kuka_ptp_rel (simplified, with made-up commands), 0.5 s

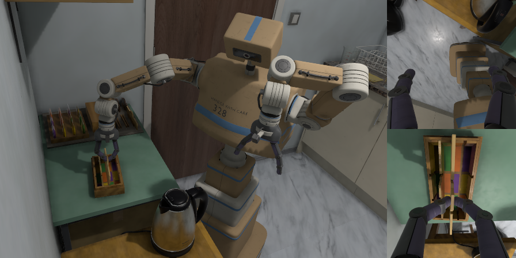R joints 116 -13 130 88 56 21 54, 459 -368 109, 6 1 -100, -78 62 -4, 0, tips 0 -6 145, 0 9 146. L joints 146 23 -112 101 -84 48 -108, 352 210 339, 0 0 -100, 0 -100 0, 126, tips 0 75 146, 0 -74 147. Torso joints 435. Base. Camera 1147 415 937, -73 -42 -54, -55 83 10

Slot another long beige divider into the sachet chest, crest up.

R: PTP_REL {A1 -0.59, A2 1.58, A3 0.78, A4 -2.26, A5 0.21, A6 1.77, A7 2.44}
